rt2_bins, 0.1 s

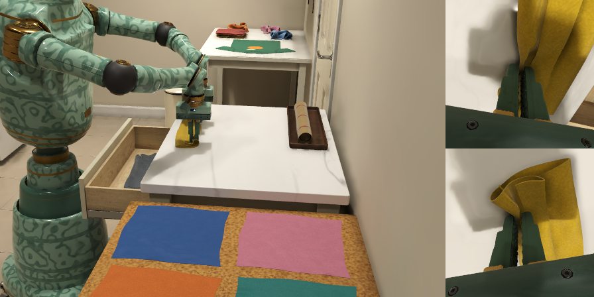R 540 -72 846, 1 1 -100, -100 -7 -1, 7. L 524 123 846, 1 1 -100, -100 -7 -1, 5. Base. Camera 791 -1621 1461, -9 92 -38, 99 11 2

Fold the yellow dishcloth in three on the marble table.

0 128 128 128 128 128 128 238 128 128 128 128 128 128 241 128 128 128
